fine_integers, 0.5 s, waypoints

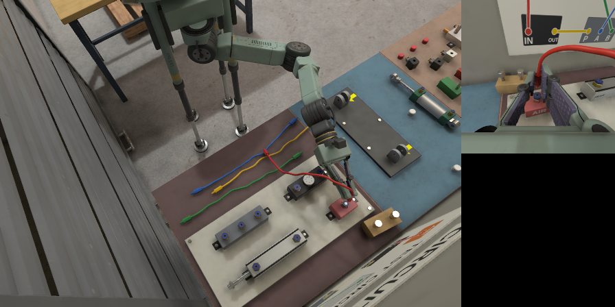R 947 211 125, 98 -4 -22, -3 -100 3, 10. Base. Camera 1121 -121 960, -44 7 -90, 33 94 -9
94722,21133,12523,24182,-82,19390,1046,0,0,0

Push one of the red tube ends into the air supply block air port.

94770,21118,12677,24180,-83,19392,6,1,4,0
